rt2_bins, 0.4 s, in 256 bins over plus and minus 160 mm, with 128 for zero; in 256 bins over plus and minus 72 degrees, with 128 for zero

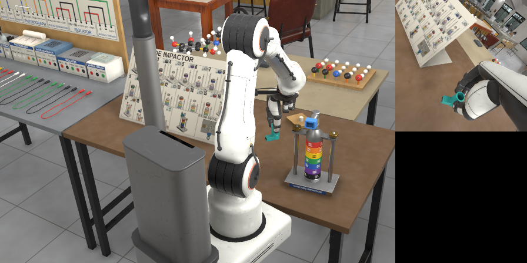R 539 228 153, 0 1 -100, 69 73 0, 20, tips 21 44 176, 33 86 178, 9 85 178, -15 61 79, -31 60 72. Base. Camera -704 -715 1083, 57 63 -52, 71 -70 -7

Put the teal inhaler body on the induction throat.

0 113 114 145 129 129 102 245 128 128 128 128 128 128 128 128 128 128 128 128 128 128 128 128 128 128
